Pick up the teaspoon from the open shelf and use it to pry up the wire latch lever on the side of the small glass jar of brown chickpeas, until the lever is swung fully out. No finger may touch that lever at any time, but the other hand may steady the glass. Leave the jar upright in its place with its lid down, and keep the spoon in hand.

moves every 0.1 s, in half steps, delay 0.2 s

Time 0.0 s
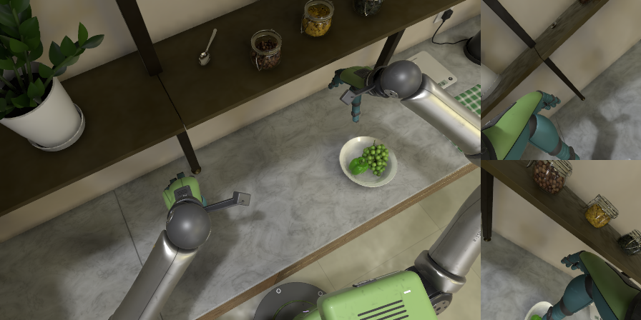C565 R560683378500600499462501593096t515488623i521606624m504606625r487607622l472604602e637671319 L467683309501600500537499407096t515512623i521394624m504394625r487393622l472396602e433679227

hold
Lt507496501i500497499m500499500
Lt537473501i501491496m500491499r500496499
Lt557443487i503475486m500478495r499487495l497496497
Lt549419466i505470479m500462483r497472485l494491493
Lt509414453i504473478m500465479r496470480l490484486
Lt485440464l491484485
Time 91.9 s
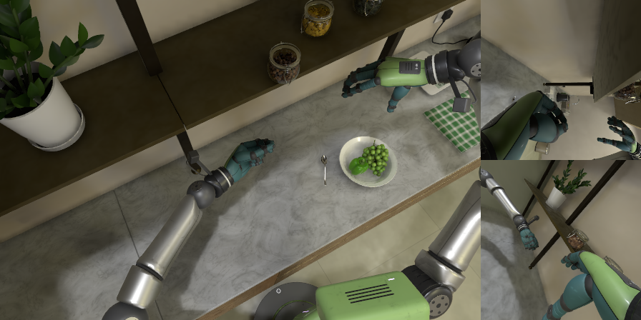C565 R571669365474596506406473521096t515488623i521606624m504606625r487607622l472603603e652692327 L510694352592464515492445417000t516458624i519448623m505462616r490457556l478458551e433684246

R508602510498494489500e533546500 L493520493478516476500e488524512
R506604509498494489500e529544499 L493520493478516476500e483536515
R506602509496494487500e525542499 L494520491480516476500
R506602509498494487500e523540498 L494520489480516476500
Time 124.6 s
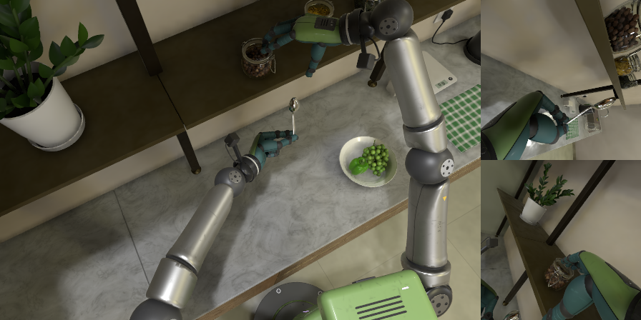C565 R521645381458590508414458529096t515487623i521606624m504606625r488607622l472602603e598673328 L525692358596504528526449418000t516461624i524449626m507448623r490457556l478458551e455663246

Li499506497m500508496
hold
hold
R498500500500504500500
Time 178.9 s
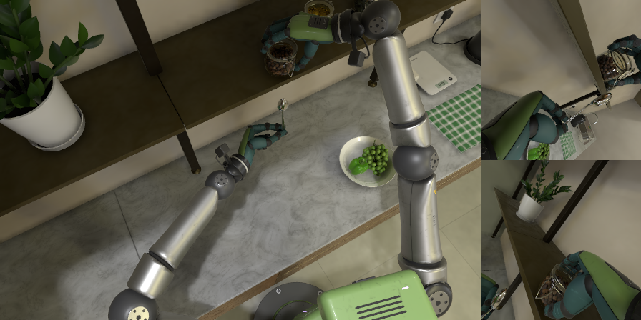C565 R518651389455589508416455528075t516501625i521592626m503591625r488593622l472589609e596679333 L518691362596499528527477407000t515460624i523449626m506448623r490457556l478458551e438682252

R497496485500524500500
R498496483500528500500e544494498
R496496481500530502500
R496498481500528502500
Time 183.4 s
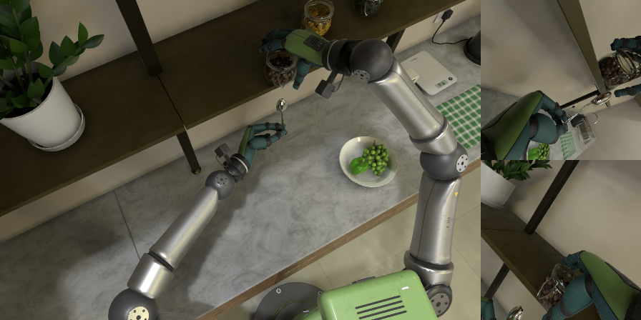C565 R517651382462589526434455560096t515488623i521605624m504606625r488607622l473601604e609677332 L518691362596499528527477407000t515460624i523448625m506448623r490457556l478458551e438682252

Li497520490
hold
hold
Lt503466482i495516493
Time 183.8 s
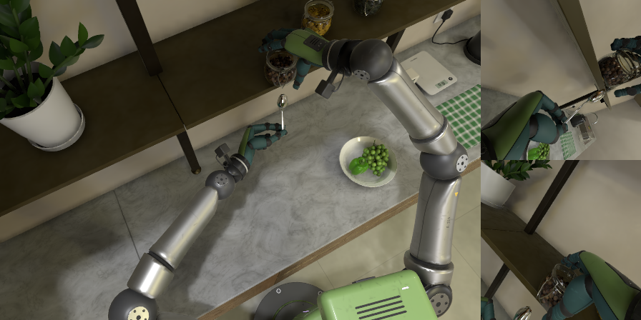C565 R517651382462589526434455560096t515488623i521605624m504606625r488607622l473601604e609677332 L518691362596499528527477407000t515460624i523448626m506449623r490457556l478458551e438682252

hold
Li494513495
Li494509496
Li494512494
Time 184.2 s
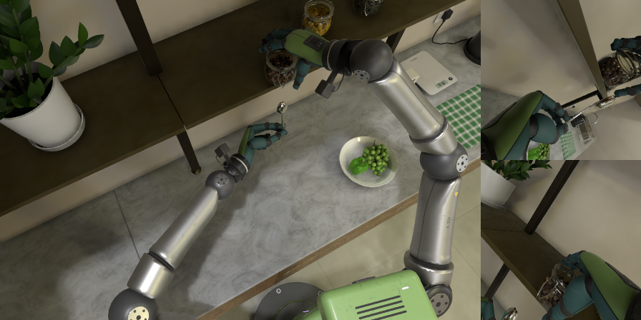C565 R517651382462589526434455560096t515488623i521605624m504606625r488607622l473601604e609677332 L518691362596499528527477407000t515461624i527451625m506448623r490457556l478458551e438682252

Li495515493
hold
Li494513494
Li493511495
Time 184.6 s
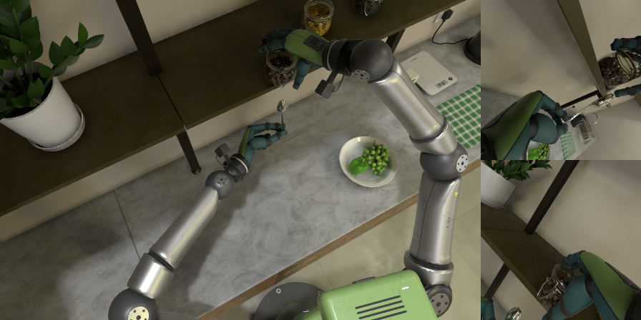C565 R517651382462589526434455560096t515488623i521605624m504606625r488607622l473601604e609677332 L518691362596499528527477407000t515461624i527450625m506448623r490457556l478458551e438682252

hold
Lt504465481i494514493
Lt504466482i495517492
Li497520490
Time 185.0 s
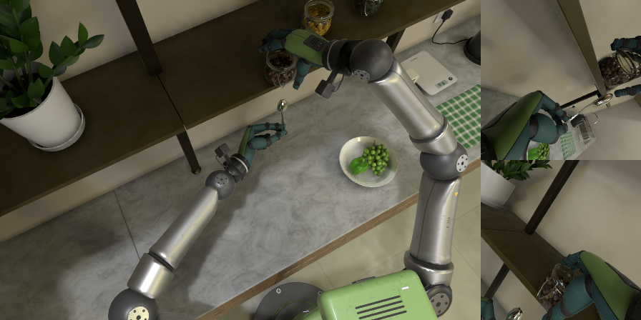C565 R517651382462589526434455560096t515488623i521605624m504606625r488607622l473601604e609677332 L518691362596499528527477407000t515460624i524448626m506448623r490457556l478458551e438682252

Li498523489m499514492
Lt502466482i496520491
Li495518492
Li495516492
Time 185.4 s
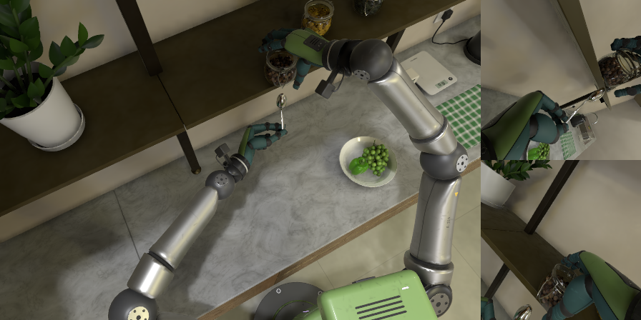C565 R517651382462589526434455560096t515488623i521605624m504606625r488607622l473601604e609677332 L518691362596499528527477407000t516460624i524448626m506449623r490457556l478458551e438682252

Li494514493
hold
Li496518492
Li498523489
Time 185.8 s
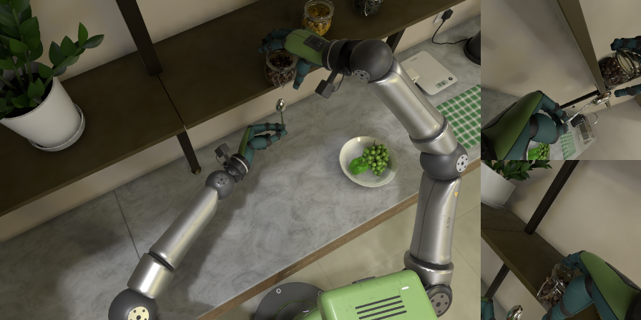C565 R517651382462589526434455560096t515488623i521605624m504606625r488607622l473601604e609677332 L518691362596499528527477407000t515460624i522448626m505449624r490457556l478458551e438682252

hold
Li495516492
hold
hold
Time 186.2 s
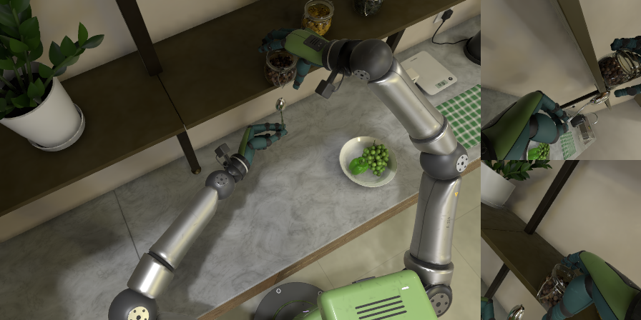C565 R517651382462589526434455560096t515488623i521605624m504606625r488607622l473601604e609677332 L518691362596499528527477407000t516460624i524449626m505449624r490457556l478458551e438682252

hold
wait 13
Lt501466482m499516490
hold
hold
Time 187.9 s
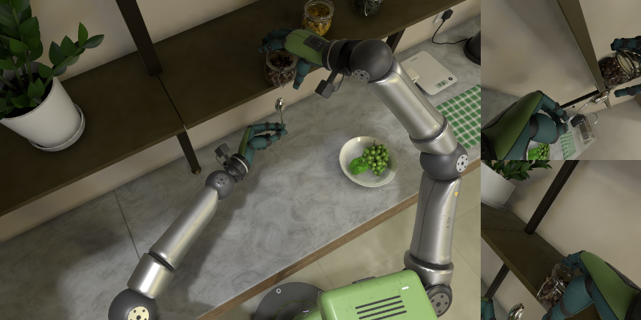C565 R517651382462589526434455560096t515488623i521605624m504606625r488607622l473601604e609677332 L518691362596499528527477407000t516460624i525448626m506449624r490457556l478458551e438682252

hold
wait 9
Lt502466482m498517489
hold
hold
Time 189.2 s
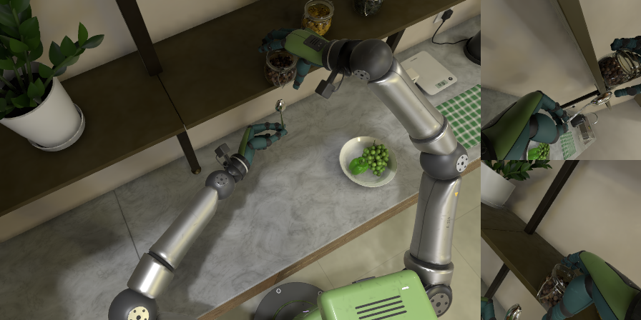C565 R517651382462589526434455560096t515488623i521605624m504606625r488607622l473601604e609677332 L518691362596499528527477407000t515460624i525449625m507448624r490457556l478458551e438682252

hold
hold
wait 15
L499498504500504502500
L498496508500508502500t501471486i495514494m500514491
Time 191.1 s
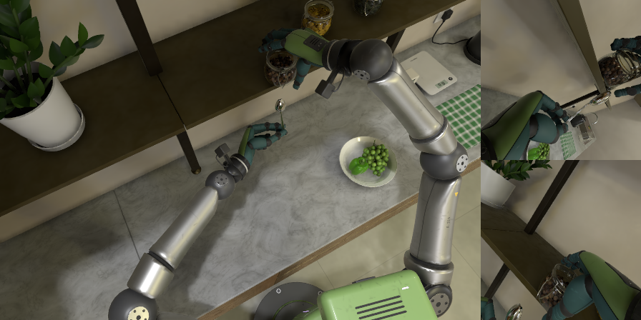C565 R517651382462589526434455560096t515488623i521605624m504606625r488607622l473601604e609677332 L518691362596499528527477407000t515460624i525449625m505448624r490457556l478458551e438682252

L497494512501512502500t500474488i496512495m500512492e510494511
L494494515501514502500t500477490i496511496m500511493e513494515
L495494513501512502500t499479491i497510496e513494513
L498498508501510502500t500480492m501510494e510494511
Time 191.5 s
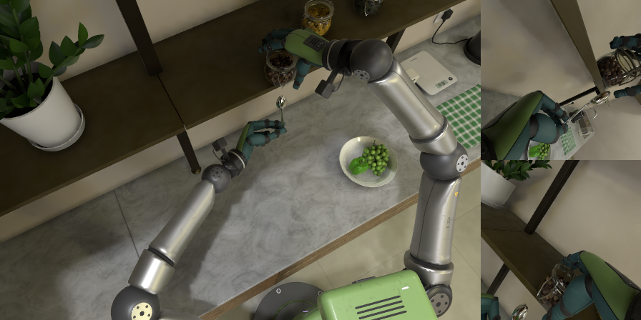C565 R517651382462589526434455560096t515488623i521605624m504606625r488607622l473601604e609677332 L517690364598501521521478405000t515461624i525448626m504448623r490457556l478458551e439681254

L499498504t499481493m501509495
Lt499482493i498508497
Li498507497m500508495
Lt500482493
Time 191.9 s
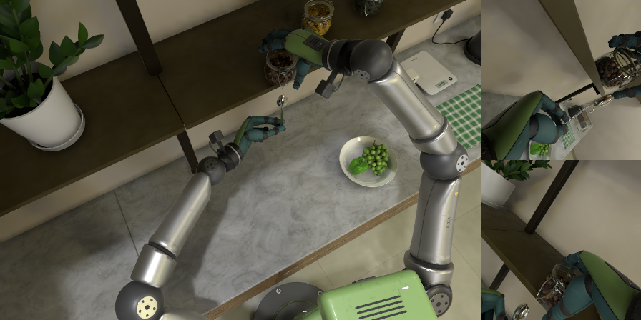C565 R517651382462589526434455560096t515488623i521605624m504606625r488607622l473601604e609677332 L517690365599502516516479404000t514462625i524449625m506448623r490457556l478458551e441680256

hold
Lt500483493
Li498506498m500508496
hold
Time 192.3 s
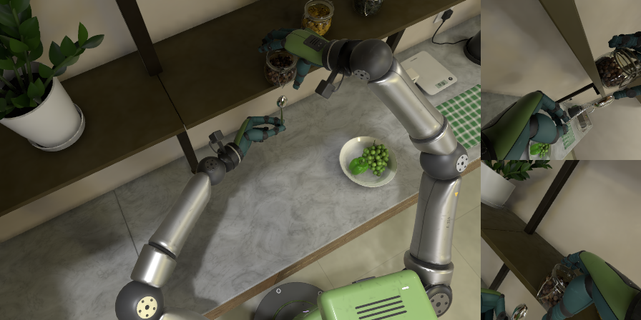C565 R517651382462589526434455560096t515488623i521605624m504606625r488607622l473601604e609677332 L517690365599502516516479404000t514461624i525449625m505448623r490457556l478458551e441680256

hold
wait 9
Lt501483494i497507497
hold
hold
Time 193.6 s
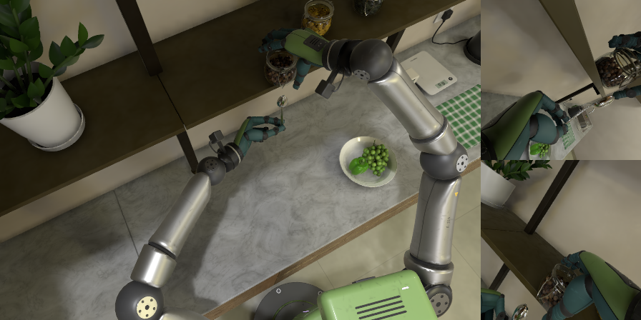C565 R517651382462589526434455560096t515488623i521605624m504606625r488607622l473601604e609677332 L517690365599502516516479404000t514461624i524449626m506448623r490457556l478458551e441680256

hold
hold
hold
hold
hold
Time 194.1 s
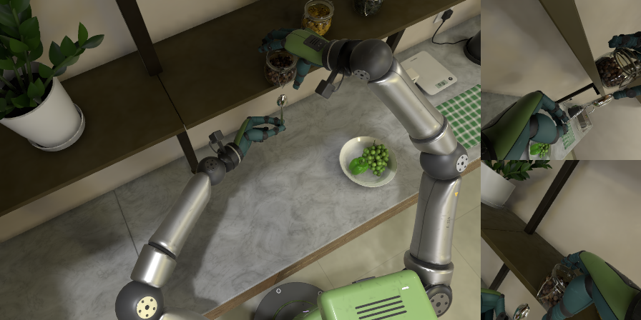C565 R517651382462589526434455560096t515488623i521605624m504606625r488607622l473601604e609677332 L517690365599502516516479404000t515461624i523449626m506448623r490457556l478458551e441680256

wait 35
L499498506502498500500
L499496512502496500500t502482493i499506498
L500494516504494499500e508496508
L500490518504492499500e508496508
L501488515504494501500e506498508
L500488510504498501500e505500505
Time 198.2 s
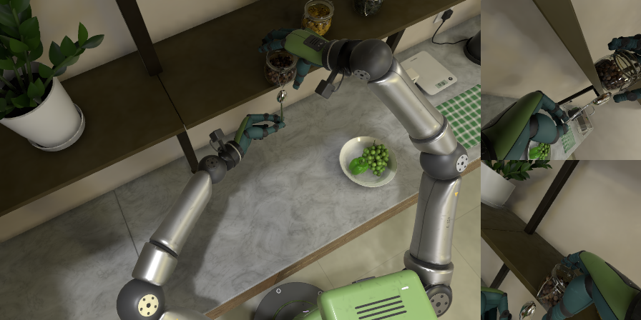C565 R517651382462589526434455560096t515488623i521605624m504606625r488607622l473601604e609677332 L517689368598501519519481404000t515461624i524448626m506448623r490457556l478458551e443679257

Le503500503
hold
hold
hold
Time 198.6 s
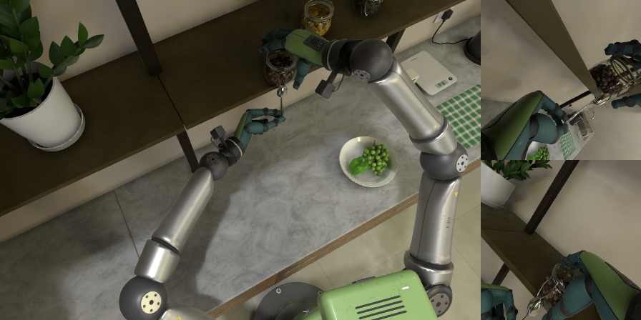C565 R517651382462589526434455560096t515488623i521605624m504606625r488607622l473601604e609677332 L517687370598501521521483404000t515461624i524448626m506448623r490457556l478458551e443679258

hold
hold
hold
hold
hold
Lt500483493i498508497
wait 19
L500498502502500499500
L499494504506500499500
L500490508513500499500
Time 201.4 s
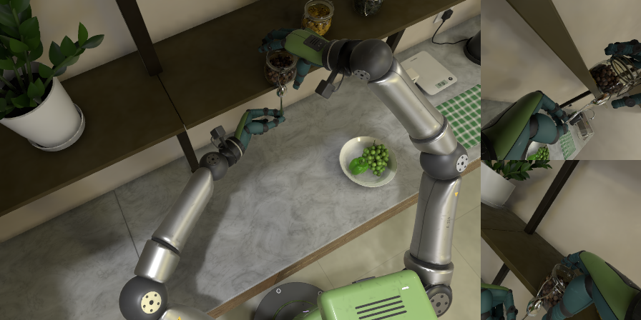C565 R517651382462589526434455560096t515488623i521605624m504606625r488607622l473601604e609677332 L517687370598501521521483404000t515461624i524448626m506448623r490457556l478458551e443679258

L502488511516500500500
L499486514516500500500
L497484512515500499500e494520515
L498484508
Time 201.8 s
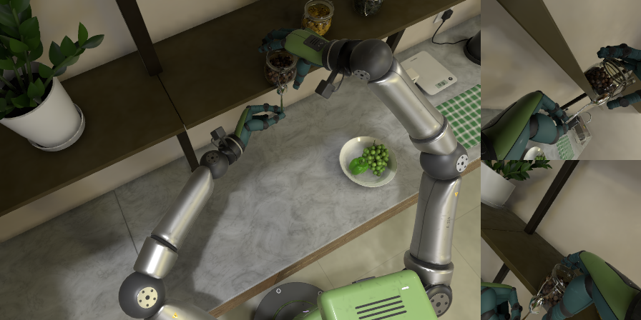C565 R517651382462589526434455560096t515488623i521605624m504606625r488607622l473601604e609677332 L517684373598499521521494402000t515461624i524448626m506448623r490457556l478458551e440686262

L501486504504500499500
hold
hold
hold
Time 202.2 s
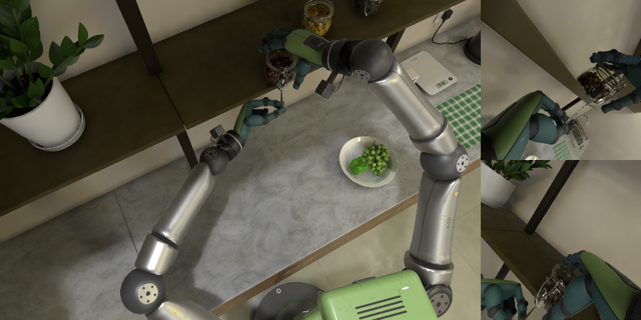C565 R517651382462589526434455560096t515488623i521605624m504606625r488607622l473601604e609677332 L517682374598498521521498402000t515461624i524448626m506448623r490457556l478458551e440686263

hold
hold
Lm499507497
hold
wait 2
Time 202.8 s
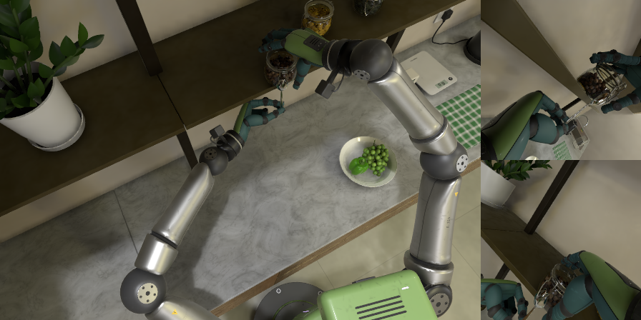C565 R517651382462589526434455560096t515488623i521605624m504606625r488607622l473601604e609677332 L517682374598498521521498402000t515461624i524448626m506448624r490457556l478458551e440686263

hold
hold
hold
hold
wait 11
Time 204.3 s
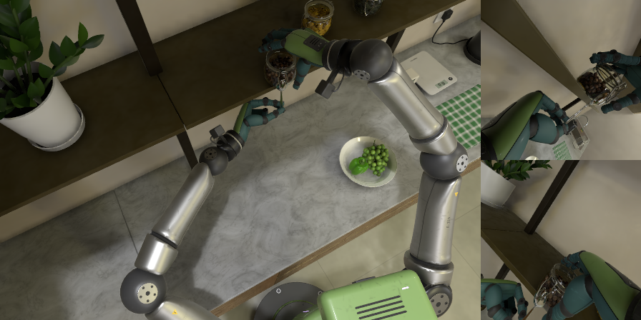C565 R517651382462589526434455560096t515488623i521605624m504606625r488607622l473601604e609677332 L517682374598498521521498402000t515461624i524448626m506448624r490457556l478458551e440686263

Lt499484494
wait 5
L501498496496500501500
L500498492492500500500
L502498484486500499500
L502498482482500500500
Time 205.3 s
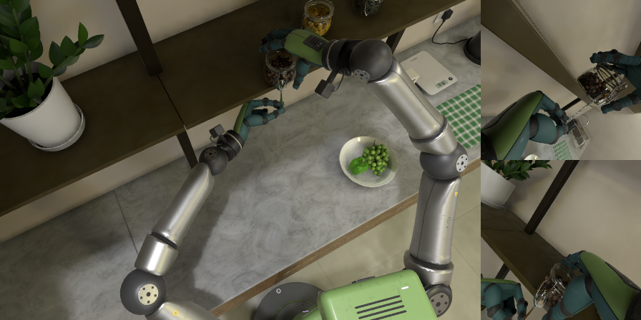C565 R517651382462589526434455560096t515488623i521605624m504606625r488607622l473601604e609677332 L517681373598498521521495402000t515461624i524448626m506448624r490457556l478458551e441684262

L503496478480500499500
L503496478478500499500
L501494480478500499500
L500492482480500499500
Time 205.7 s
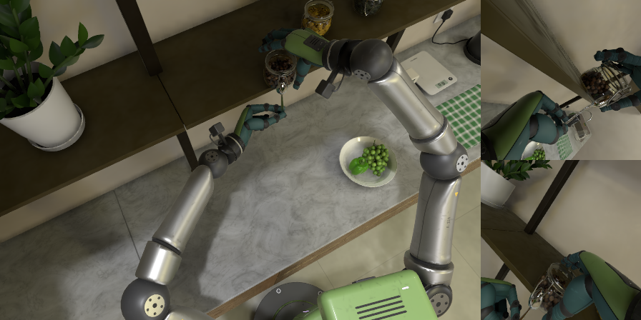C565 R517651382462589525434455560096t515488623i521605624m504606625r488607622l473601604e609677332 L517681369598500521521482404000t514461624i524449626m506447624r490457556l478458551e446676257

L499494485484500500500t501484494i499506498m500509495
L500496490487500501500
hold
hold
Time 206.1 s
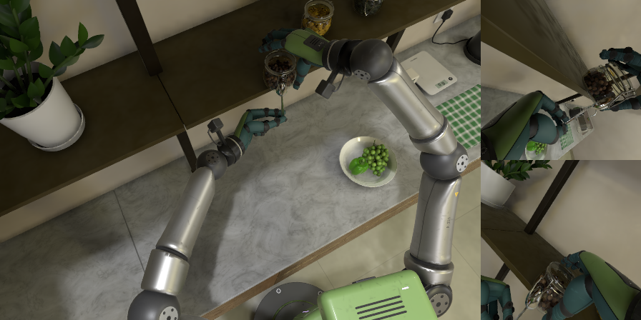C565 R517651382462589525434455560096t515488623i521605624m504606625r488607622l473601604e609677332 L517680365598502521521469407000t514461624i524449626m507447624r490457556l478458551e453666251

hold
hold
hold
Lt502483494m498509495
hold
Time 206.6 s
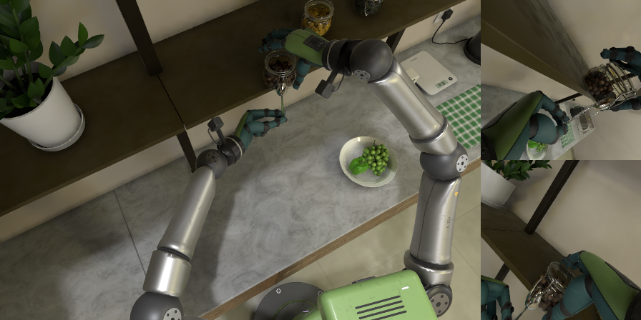C565 R517651382462589526434455560096t515488623i521605624m504606625r488607622l473601604e609677332 L517679365598503521521468408000t514461624i524449626m507447624r490457556l478458551e455665250

hold
hold
hold
hold
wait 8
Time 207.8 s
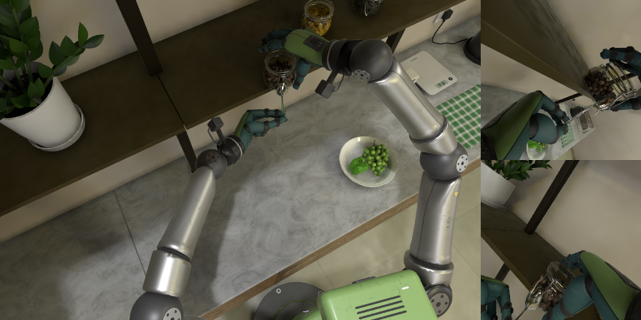C565 R517651382462589526434455560096t515488623i521605624m504606625r488607622l473601604e609677332 L517679365598503521521468408000t514461624i524449626m506447624r490457556l478458551e455665250

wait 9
Lt503483494
hold
L500502500496500499500
L500502500494500499500
L500502500488500499500
L500500500482500500500
L502498499482500500500i499505498m499510494
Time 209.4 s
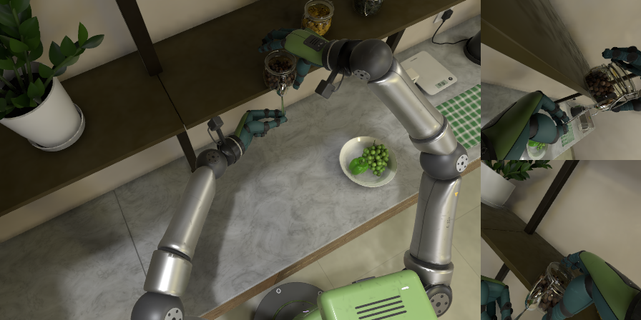C565 R517651382462589526434455560096t515488623i521605624m504606625r488607622l473601604e609677332 L517680365598503521520465409000t515461624i524449626m506447624r490457556l478458551e457663250

L500498498485500501500
L499500498492500500500
hold
L500500500
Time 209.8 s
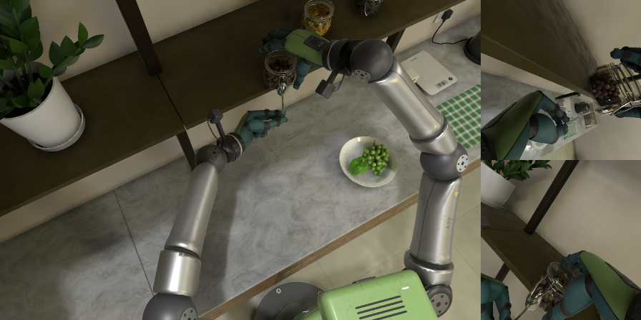C565 R517651382462589526434455560096t515488623i521605624m504606625r488607622l473601604e609677332 L517679365598505520520455413000t514461625i524450625m505446624r490457556l478458551e463660249

hold
hold
hold
Lt505482493i498504498
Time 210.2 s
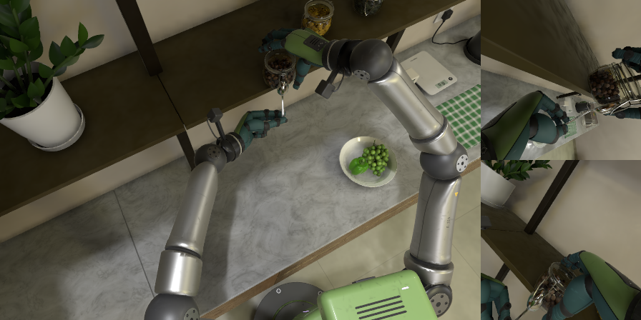C565 R517651382462589526434455560096t515488623i521605624m504606625r488607622l473601604e609677332 L517679365598505520520454414000t514461625i525450625m505446624r490457556l478458551e463659249

hold
hold
hold
hold
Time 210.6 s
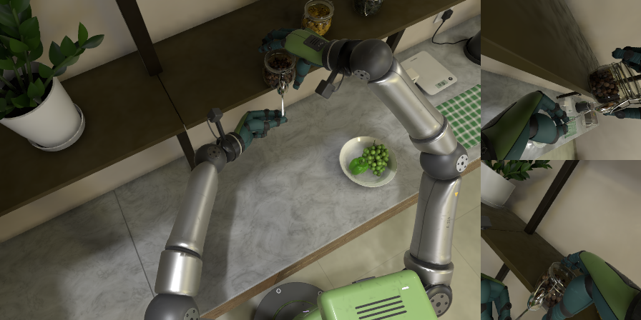C565 R517651382462589526434455560096t515488623i521605624m504606625r488607622l473601604e609677332 L517679365598505520520454414000t514461624i524449625m505446624r490457556l478458551e463659249

hold
hold
hold
hold
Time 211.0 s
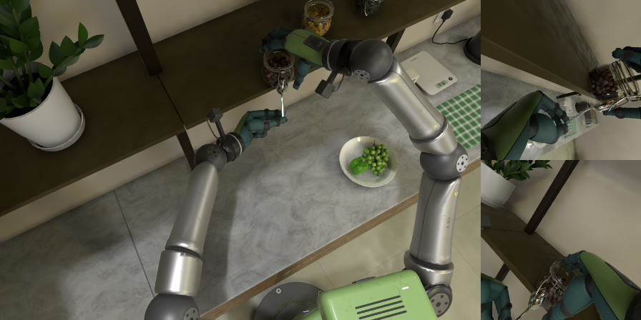C565 R517651382462589526434455560096t515488623i521605624m504606625r488607622l473601604e609677332 L517679365598505520520454414000t515461624i524449625m505446624r490457556l478458551e463659249

hold
hold
hold
hold
